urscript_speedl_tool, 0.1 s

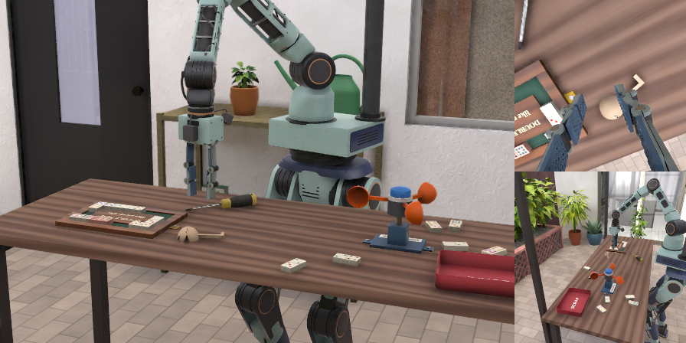R -136 480 1740, -1 100 1, 84 1 -55, 46. Base. Camera 590, 0 24 97, 100 0 0

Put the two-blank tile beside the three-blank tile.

speedl(in_tool([0.097, 0.212, -0.057, -0.01, 0.06, 0.38]), a=5)
rq_move(170)
set_base([0.000, 0.000, 0.00])
